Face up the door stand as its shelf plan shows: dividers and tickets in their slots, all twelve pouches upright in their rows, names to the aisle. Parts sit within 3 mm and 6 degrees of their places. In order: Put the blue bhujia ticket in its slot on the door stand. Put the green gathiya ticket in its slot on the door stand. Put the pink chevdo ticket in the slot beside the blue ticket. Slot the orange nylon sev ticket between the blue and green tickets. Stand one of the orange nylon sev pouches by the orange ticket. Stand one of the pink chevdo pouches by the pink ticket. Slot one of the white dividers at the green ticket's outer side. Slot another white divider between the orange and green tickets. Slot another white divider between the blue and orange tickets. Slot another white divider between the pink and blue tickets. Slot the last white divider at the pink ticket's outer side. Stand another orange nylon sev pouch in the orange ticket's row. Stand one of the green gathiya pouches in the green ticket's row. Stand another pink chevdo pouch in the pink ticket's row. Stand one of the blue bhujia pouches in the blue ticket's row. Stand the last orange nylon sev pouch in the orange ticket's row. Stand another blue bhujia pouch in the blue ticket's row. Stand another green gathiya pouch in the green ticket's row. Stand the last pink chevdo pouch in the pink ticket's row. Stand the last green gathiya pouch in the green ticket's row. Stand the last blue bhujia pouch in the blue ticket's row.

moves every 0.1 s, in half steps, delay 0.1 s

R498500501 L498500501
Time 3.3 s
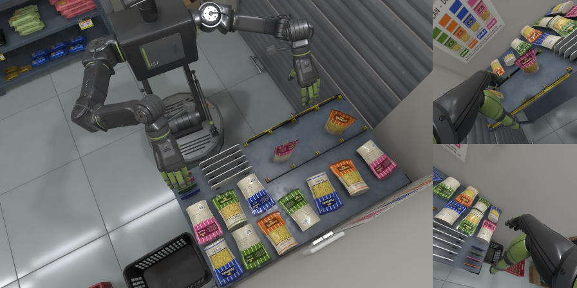C567 R462720323500600500539500408096t515488623i521606624m504606625r487607622l472604602e389711363 L562742402500600500462500592096t515512623i521394624m504394625r487393622l472396602e559745479

R498494501 L498494501
R497484502e500484500 L498484501e500484500
R497468502e497470500 L497468502e500468503
R497454502e500456500 L497454502e500456500
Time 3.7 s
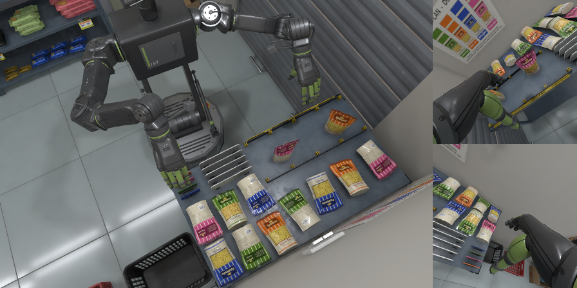C567 R462717323500600500540500408096t515488623i521606624m504606625r487607622l472604602e389710363 L562739402499600500462500592096t515512623i521394624m504394625r487393622l472396602e559744478

R498448501e502450503 L497446502e500454493
R498452501e501456502 L498452501e501458494
R498454501e500458500 L498454501e500458497
R497456502e500458500 L498456501e500456500
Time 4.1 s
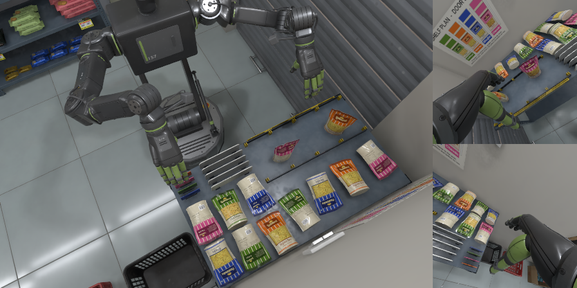C567 R462706323500600500539500408096t515488623i521606624m504606625r487607622l472604602e390699363 L562728402499600500462500592096t515512623i521394624m504394625r487393622l472396602e559734478

R497458502e500458500 L497458502e501458502
R497464502e499462498 L497464502e500462503
R497460502e499460498 L497458502e500460500
R498458501e499458498 L498458501e501456502
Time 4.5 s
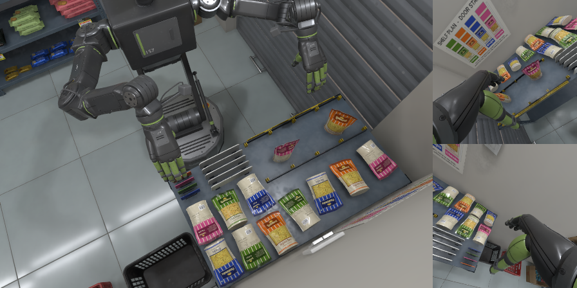C567 R462698323500600500540500408096t515488623i521606624m504606625r487607622l472604602e389691363 L562720402499600500462500592096t515512623i521394624m504394625r487393622l472396602e559725478

R498466501e496462498 L498466501e500460507
R497480502e496476498 L497480502e500472507
R497494502
hold
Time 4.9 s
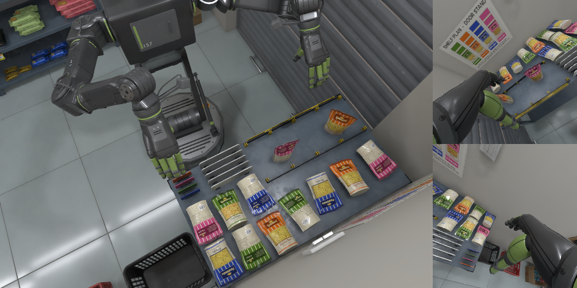C567 R462692323500600500540500408096t515488623i521606624m504606625r487607622l472604602e389683363 L562714402499600500462500592096t515512623i521394624m504394625r487393622l472396602e559717479

hold
hold
hold
B501503497
B504513488
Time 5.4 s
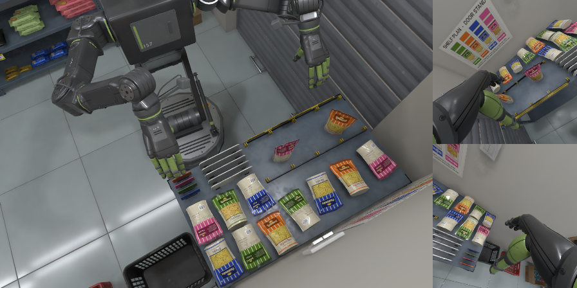C567 R462692323500600500539500408096t515488623i521606624m504606625r487607622l472604602e389683363 L562714402499600500462500592096t515512623i521394624m504394625r487393622l472396602e559717479

B507524477
B509530471
B508527475
B505515486
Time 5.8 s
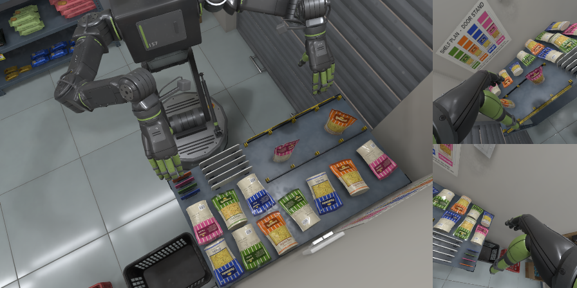C567 R462692322500600500534500406096t515488623i521606624m504606625r487607622l472604602e392683366 L566713395500600500467500595096t515512623i521394624m504394625r487393622l472396602e568717472

hold
hold
hold
hold
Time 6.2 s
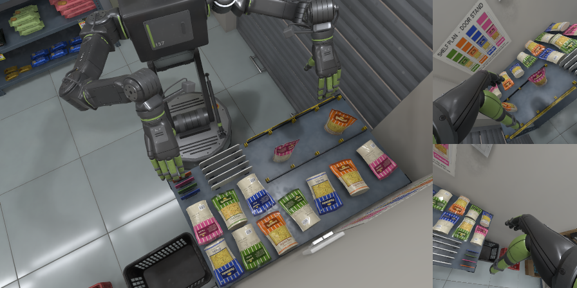C567 R462692321500600500532500405096t515488623i521606624m504606625r487607622l472604602e393683367 L568713392500600500470500595096t515512623i521394624m504394625r487393622l472396602e572717469

hold
hold
hold
hold
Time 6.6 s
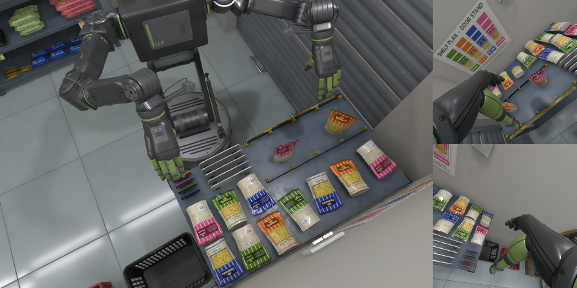C567 R463692321500600500532500405096t515488623i521606624m504606625r487607622l472604602e393683367 L569714392499600500470500595096t515512623i521394624m504394625r487393622l472396602e572717469

hold
hold
R500500503
R501502504502500496500
R505504507504500492500
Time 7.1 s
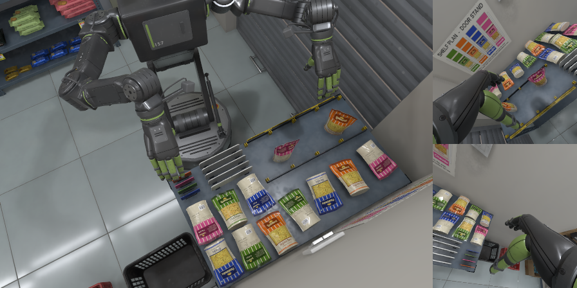C567 R463692321500600500532500405096t515488623i521606624m504606625r487607622l472604602e393683367 L569714392499600500470500595096t515512623i521394624m504394625r487393622l472396602e572717469

R507506507507498485500e489504498
R511506512511498480500e486506498
R513506515514500475500e483508497
R519506521518500470500e479510498
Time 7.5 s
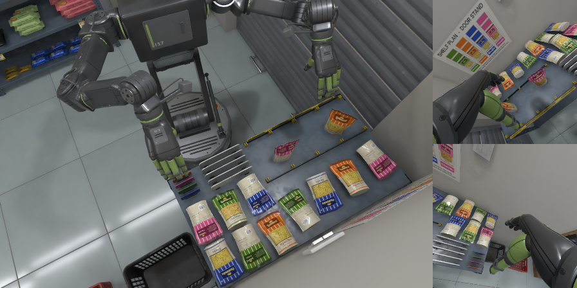C567 R466693323510599505533502405096t515488623i521606624m504606625r487607622l472604602e391684367 L569714392499600500470500595096t515512623i521394624m504394625r487393622l472396602e572717469

R522502524522500468500e479512498
R522498528527502462500e472516498
R520494532531504457500e464518498
R519488538537504455500e461520500
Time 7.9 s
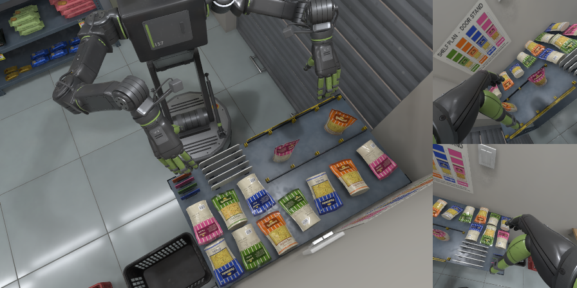C567 R472693328533592521533509406096t515488623i521606624m504606625r487607622l472604602e386687367 L569714392499600500470500595096t515512623i521394624m504394625r487393622l472396602e572717469

R519480541544504452500e464522501
R514468541549506448500e462524502
R507458541555510447500e456524504
R500448539564510445500e451524507
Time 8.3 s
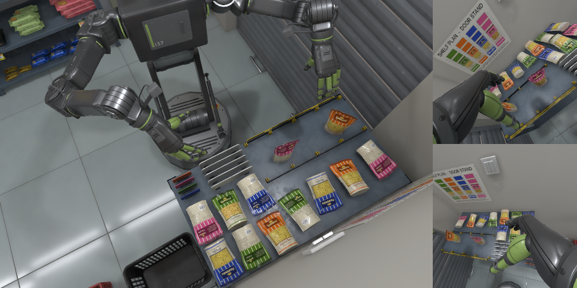C567 R477688337563564544536526411096t515488623i521606624m504606625r487607622l472604602e378691367 L569714392499600500470500595096t515512623i521394624m504394625r487393622l472396602e572717469

R490438531569510445500e454524508
R480432524575512447500e454530510
R467426516583512447500e449526514
R455424502590510447500e448526517
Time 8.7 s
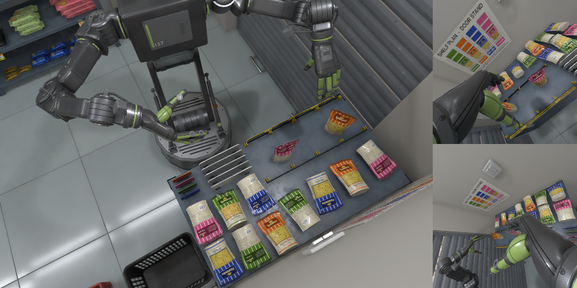C567 R477673345582507557545552428096t515488623i521606624m504606625r487607622l472604602e368696368 L569714392499600500470500595096t515512623i521394624m504394625r487393622l472396602e572717469

R444424486594510446500e448524519
R435434473598510449500e449522521
R424442461602508451500e447522525
R417458448605504451500e446520528
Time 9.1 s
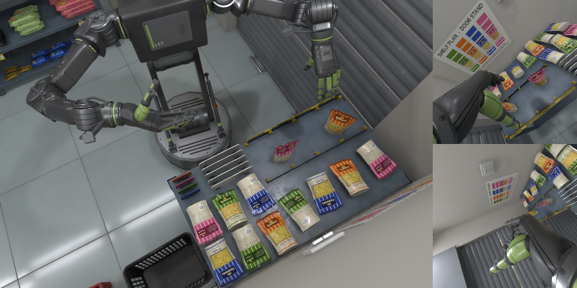C567 R465654341575442531566568468096t515488623i521606624m504606625r487607622l472604602e356701372 L569713392499600500470500595096t515512623i521394624m504394625r487393622l472396602e572717469

R414476440608504452500
R411496435609504453500
R410516434609502453500
R411536435609502453500
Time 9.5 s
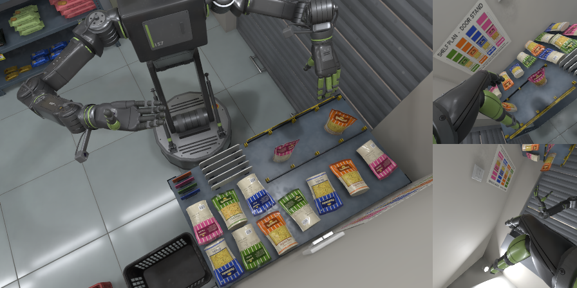C567 R446647325549419467587547515096t515488623i521606624m504606625r487607622l472604602e345705379 L569714392499600500470500595096t515512623i521394624m504394625r487393622l472396602e572717469

R414556440609502453500
R421574450609504453500
R428588463607504454500
R431598478602508458500e463500541
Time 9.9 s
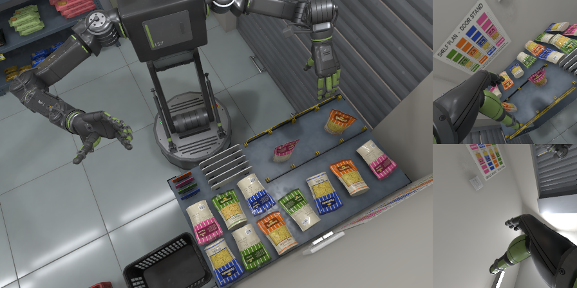C567 R427660310525458413595492531096t515488623i521606624m504606625r487607622l472604602e335707387 L569713392499600500470500595096t515512623i521394624m504394625r487393622l472396602e572717469

R428604487599516463500
R424610499596522467500
R421608513591528470500
R426604530585530475500
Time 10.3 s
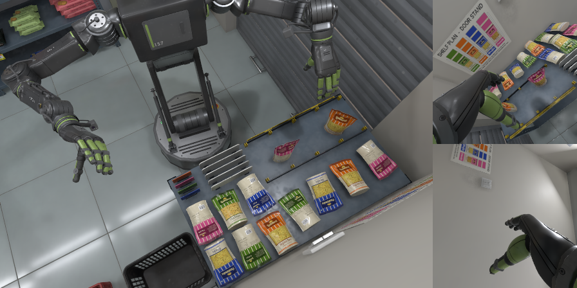C567 R410685305512525404588452498096t515488623i521606624m504606625r487607622l472604602e327706397 L569713392499600500470500595096t515512623i521394624m504394625r487393622l472396602e572717469

R433598544577528481500
R438592555573528486500
R446582562567526487500
R452572568561524489500
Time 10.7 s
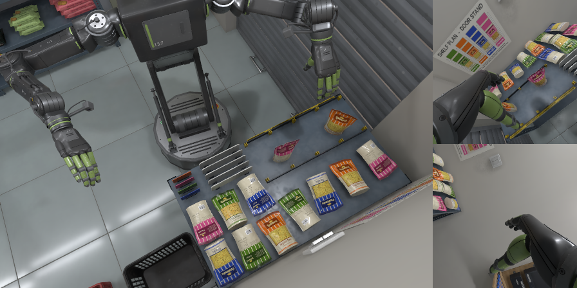C567 R395709315502575433574454451096t515488623i521606624m504606625r487607622l472604602e320704406 L569713392499600500470500595096t515512623i521394624m504394625r487393622l472396602e572717469

R459562570558524492500
R465552568551522493500
R470542565545518495500
R475534559538516498500
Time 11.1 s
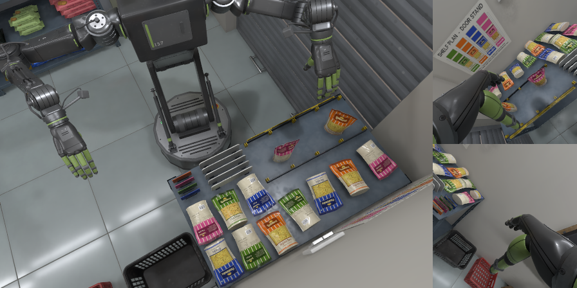C567 R386724331500596470560476424096t515488623i521606624m504606625r487607622l472604602e317702414 L569713392499600500470500595096t515512623i521394624m504394625r487393622l472396602e572717469

R479526551532514497500
R484518540525510497500
R490512531519506499500
R493508522513504501500
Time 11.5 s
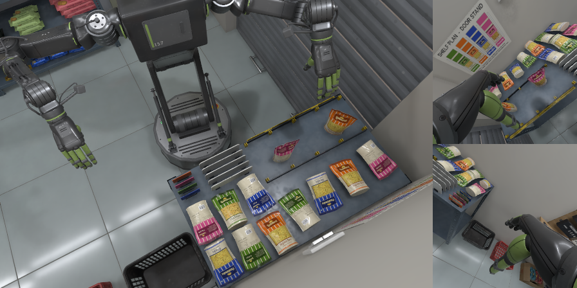C567 R381731343500600494551495414096t515488623i521606624m504606625r487607622l472604602e315700418 L569713392500600500470500595096t515512623i521394624m504394625r487393622l472396602e572717469

R495504511
R498502504
hold
R501500502500502500500
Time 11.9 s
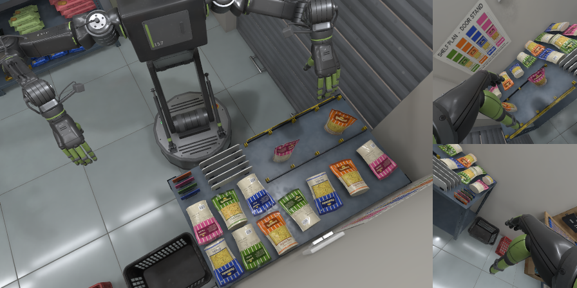C567 R380732346500600500550500413096t515488623i521606624m504606625r487607622l472604602e315700419 L569713392500600500470500595096t515512623i521394624m504394625r487393622l472396602e572717469

hold
R500500500500500500500
L495504493500500503500
L489510481500500507500
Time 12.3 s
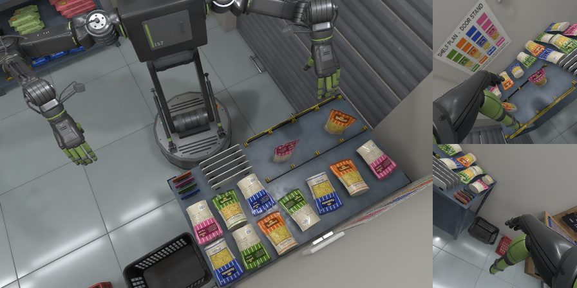C567 R380732346500600500549500413096t515488623i521606624m504606625r487607622l472604602e315700419 L569713392500600500470500595096t515512623i521394624m504394625r487393622l472396602e572717469

L481518462501500512500
L471526447502498513500e490508458
L459532434501498516500e486508449
L445536421504498519500e480510436
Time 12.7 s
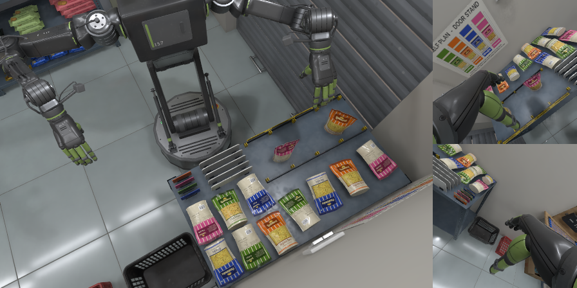C567 R380732346500600500549500413096t515488623i521606624m504606625r487607622l472604602e315700419 L564717384492600501469497595096t515512623i521394624m504394625r487393622l472396602e570719462

L429542408505498521500e472510422
L414542401505498518500e465504415
L397542398509498516500e455500407
L384540400509498513500e445494404
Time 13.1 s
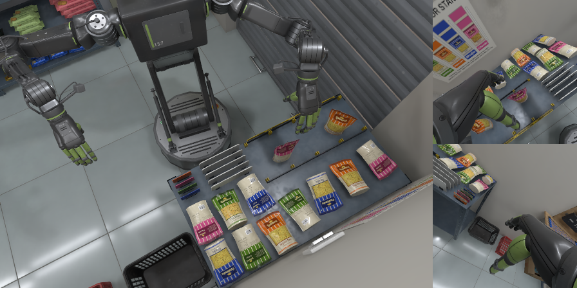C567 R380732346500600500549500413096t515488623i521606624m504606625r487607622l472604602e315700419 L549726365477597505469488594096t515512623i521394624m504394625r487393622l472396602e564721446

L374540403509496509500e436492405
L364538407509496503500e428482407
L358534416508496497500e420472410
L361528426504496492500e415468420
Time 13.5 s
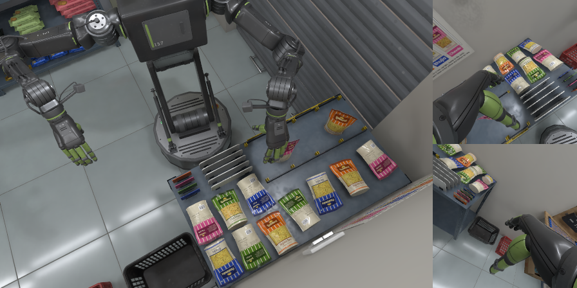C567 R380732346500600500549500413096t515488623i521606624m504606625r487607622l472604602e315700419 L521734343470595513469478592096t515512623i521394624m504394625r487393622l472396602e550718425

L365526436501494487500e407468426
L375520446497494482500e410462441
L383514455493494480500e406460446
L400506462491494480500e412466461
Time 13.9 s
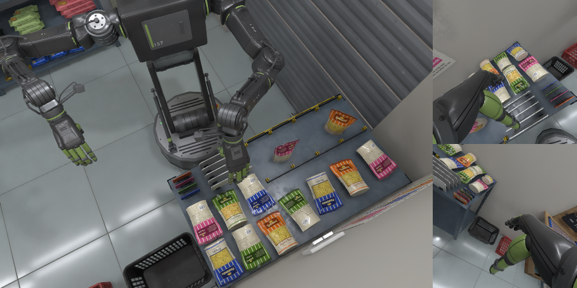C567 R380732345500600500549500413096t515488623i521606624m504606625r487607622l472604602e315700419 L492740329479597515464478591096t515512623i521394624m504394625r487393622l472396602e531710408

Re500496500 L412502469487494482500e418464470
L426498474486494483500e427468475
L439496479486494483500e433470484
L453492484487496485500e444476490
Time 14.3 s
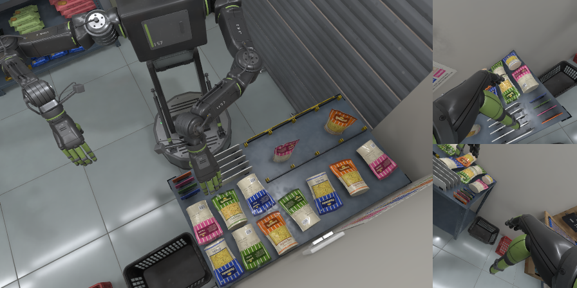C567 R380732346500600500549500413096t515488623i521606624m504606625r487607622l472604602e315700419 L473742321492599507457491590096t515512623i521394624m504394625r487393622l472396602e513703401

L463490489488498489500e459482494
L475492493491498494500
L488494496495498496500
hold
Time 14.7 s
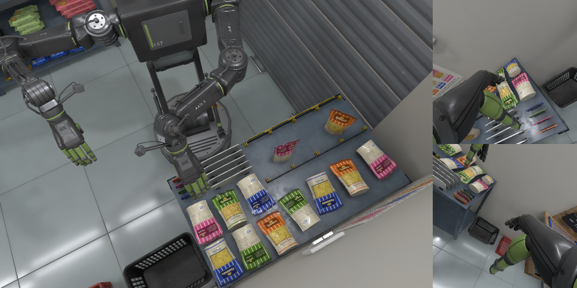C567 R380732346500600500549500413096t515488623i521606624m504606625r487607622l472604602e315700419 L465740317501600498455502589096t515512623i521394624m504394625r487393622l472396602e503699400

hold
hold
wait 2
L503500505
hold
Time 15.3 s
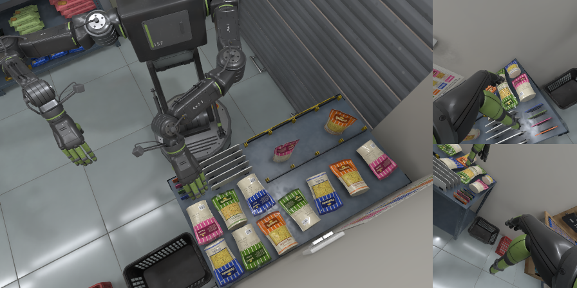C567 R380732346500600500549500413096t515488623i521606624m504606625r487607622l472604602e315700419 L464740317502600498454503589096t515512623i521394624m504394625r487393622l472396602e502699400

hold
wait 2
Li501500500r500508501l500501501
L501498504i502500500m501500500r500538496l502520507
Lm502500500r502562471l505552498
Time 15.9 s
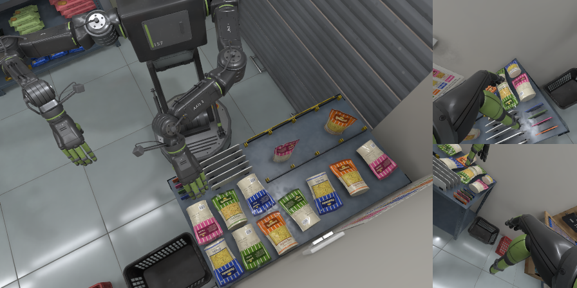C567 R380732346500600500549500413096t515488623i521606624m504606625r487607622l472604602e315700419 L465740317502600498454503589096t515512623i521394624m504394625r487395622l472396602e503699400

Li502500500r502551451l507561471
Lr503524453l505539452
Ll502512465
Ll500499484
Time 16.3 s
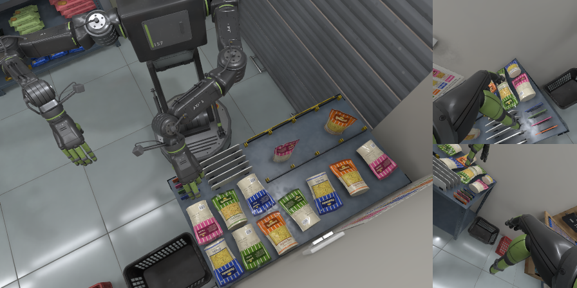C567 R380732346500600500549500413096t515488623i521606624m504606625r487607622l472604602e315700419 L464740317502600498454503589096t515512623i524395624m506394625r490460575l479462577e503699400

Lr500500498l501500497
L501508502t500489501i500515501m500512500r500499499l500499497
L501522502t500488501
L502544503t500487501i500512500m500512500r500500499
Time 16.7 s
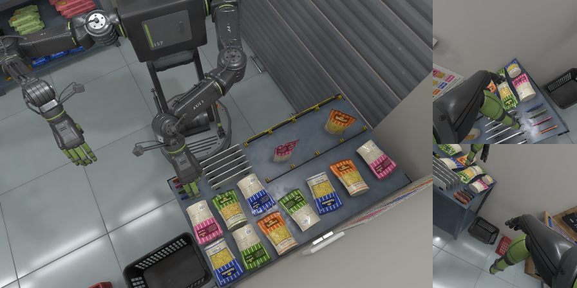C567 R380732346500600500549500413096t515488623i521606624m504606625r487607622l472604602e315700419 L464740317502600498454503589096t515509624i524399625m506397625r490460567l479462561e503699400

L502564503499502498500t500488500i500511500m500512500
L502582503t500488500i500512500m500512500
L501592502t500489500i500511500m500512500e496544501
L502592503t500489500i500512500m500512500e494544502
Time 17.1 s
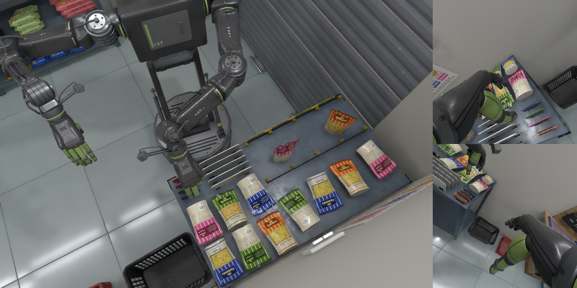C567 R380732346500600500549500413096t515488623i521606624m504606625r487607622l472604602e315700419 L464754317502600498455503589061t515492624i524418626m506415625r490460566l478461560e503706400

L502580503t500490500i500512500m500512500e492542503
L502564503t500490500i500513500m500512500e492534503
L501544502t500490500i500506500m500512500e492522503
L500526503t500490500i500506500m500505500
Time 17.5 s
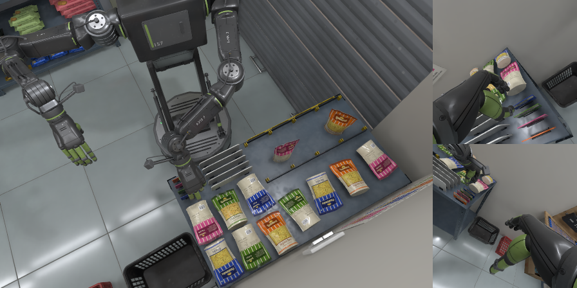C567 R380732346500600500549500413096t515488623i521606624m504606625r487607622l472604602e315700419 L465771317502600498455503589033t515479625i524433626m506430626r490460566l478461560e502715400

Lt500494500m500505500
Lt501493498i499507498m500505498r500500499l501500499
Lt500496500i500501500m500503500r499500500l501500500
Lt500491498i499504499m500504499r500500499l500500499
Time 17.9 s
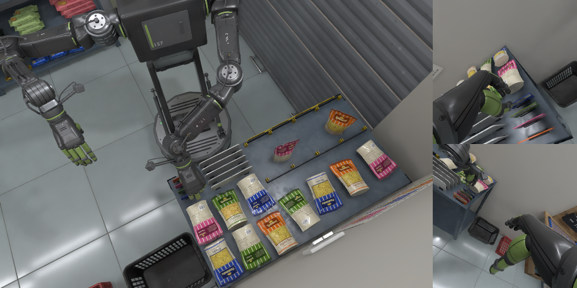C567 R380732346500600500549500413096t515488623i521606624m504606625r487607622l472604602e315700419 L464775317502600498455503589015t515469624i524440625m506438625r490460566l479461559e501717401

Lt499500501i500498501m500499501r500500501l500500501
hold
hold
Lt500501500i500499500
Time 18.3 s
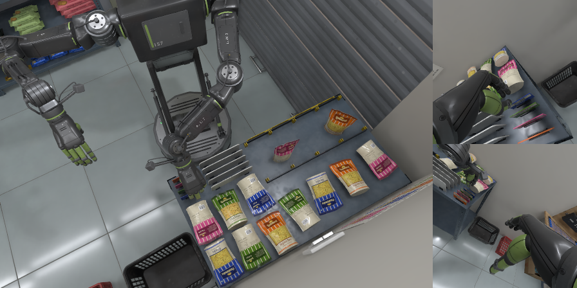C567 R380732346500600500549500413096t515488623i521606624m504606625r487607622l472604602e315700419 L464775317502600498455503589011t515466624i523440626m506440625r490460566l479461560e501717401

L501508504
L501520509
L502530510
L503534508
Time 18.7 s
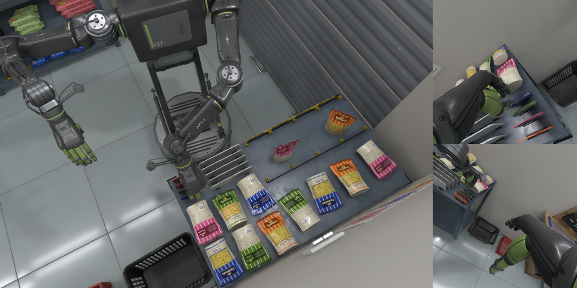C567 R380732346500600500549500413096t515488623i521606624m504606625r487607622l472604602e315700419 L464777318502600498455503589013t515467624i523439626m506439626r490460566l479461560e501718401

L501534504
L500530503
L500520503
hold
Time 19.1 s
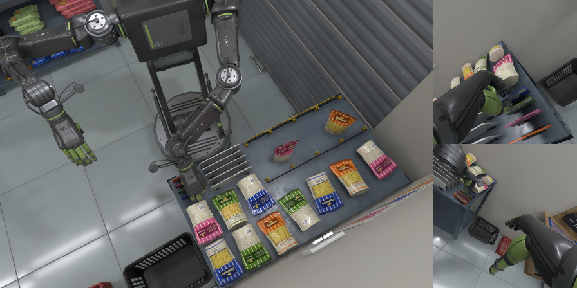C567 R380732346500600500549500413096t515488623i521606624m504606625r487607622l472604602e315700419 L464784318502600498455503589013t515467624i523439626m506439626r490460566l479461560e500722402

hold
hold
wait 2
Lt500495500i500505500m500505500
hold
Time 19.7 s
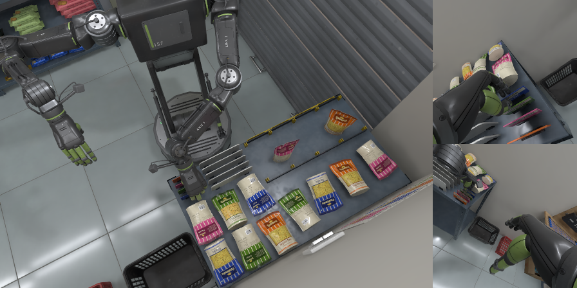C567 R380732346500600500549500413096t515488623i521606624m504606625r487607622l472604602e315700419 L464785319502600498455503589013t515467624i523439626m506439626r490460566l479461560e500722402

Lt500495500i500506500m500506500
Lt500495500i500506500m500506500
Lt500496500i500506500m500506500
Lt500499499i500502499m500501499
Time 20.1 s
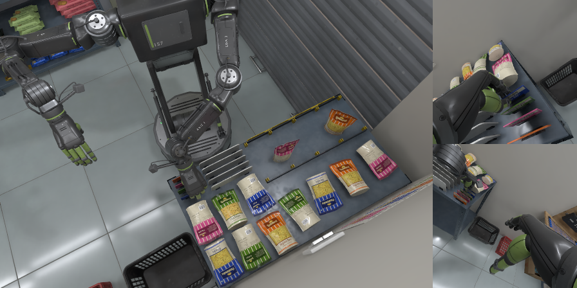C567 R380732346500600500549500413096t515488623i521606624m504606625r487607622l472604602e315700419 L464785319502600498455503589000t515461625i524446626m506446626r490460566l479461560e500722402

Lt501495498i499502498m500501498r500500498l500500498
Li499502498r500500497
L501490502i500500499m500501499r500500497l501500497
L501472502t501495498i500499499r500500497
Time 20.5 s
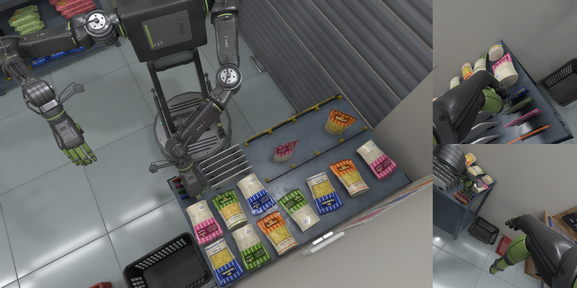C567 R380732346500600500549500413096t515488623i521606624m504606625r487607622l472604602e315700419 L464785319502600498455503589000t515462625i523449626m506448625r490460564l478461558e500722402

L502452503i500499499r500499498l500499498
L502438503e515464494
L515430514e538458498
L537436533
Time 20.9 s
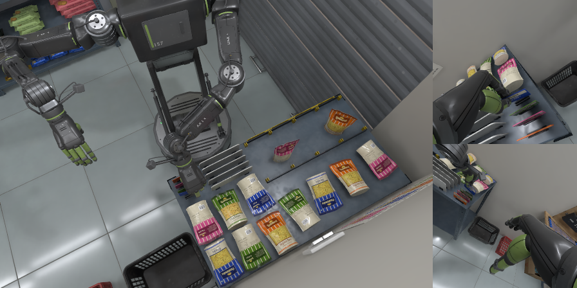C567 R380732346500600500549500413096t515488623i521606624m504606625r487607622l472604602e315700419 L465774319502600497455503589000t515462624i523450626m506447625r490459562l478460556e503718401

L563450551502500499500
L584462568502500496500t501495499i501498500r500499499l501500499
L597472579502500496500e617478542
L600480584502502496500
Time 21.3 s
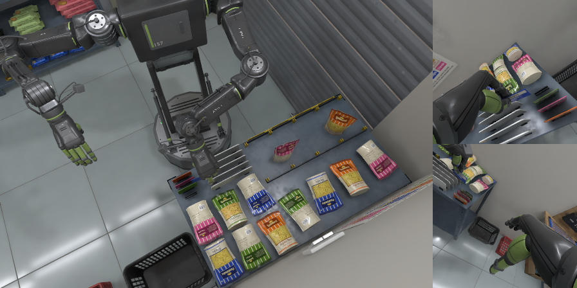C567 R380732346500600500549500413096t515488623i521606624m504606625r487607622l472604602e315700419 L479763330504600497455504589000t514462624i523450626m506447625r490459561l479460555e521712404

L600488584504502495500
L600494584504500495500
L600498584502500496500e594488578
L601500586502500496500
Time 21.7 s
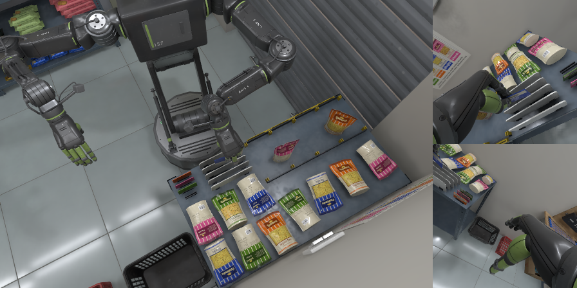C567 R380732346500600500549500413096t515488623i521606624m504606625r487607622l472604602e315700419 L501761348508600498456505590000t514462624i523450626m506447625r490458561l479460555e545709418

L604502586504500495500
L601504586504502495500
L599508582502502496500
L600510584502500496500e553494614
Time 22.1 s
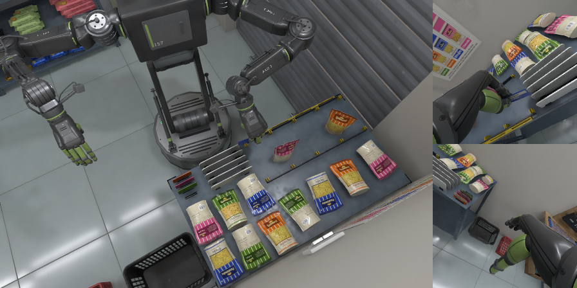C567 R380732346500600500549500413096t515488623i521606624m504606625r487607622l472604602e315700419 L523761366511599499457505590000t514462624i523450626m506447625r490458561l479460555e562708438

L599512582502500496500e542488617
L599514582502500496500
L591518578502500496500
L580520569502500496500
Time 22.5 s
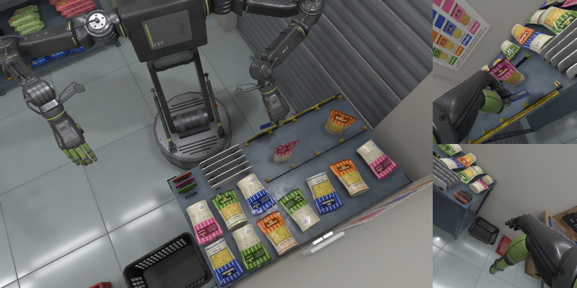C567 R380732346500600500549500413096t515488623i521606624m504606625r487607622l472604602e315700419 L544764384514599500457506590000t514462624i523450626m506447625r490458561l479460555e572706464

L561524553502500496500
L540530533
L521534517
L509536506
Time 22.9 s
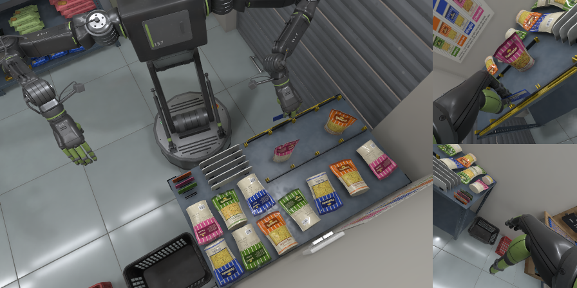C567 R380732346500600500549500413096t515488623i521606624m504606625r487607622l472604602e315700419 L556770393516599501457506590000t514462624i523450626m506447625r490458561l479460555e573707482

L504530502
L498516501
L498504501499500498500
hold
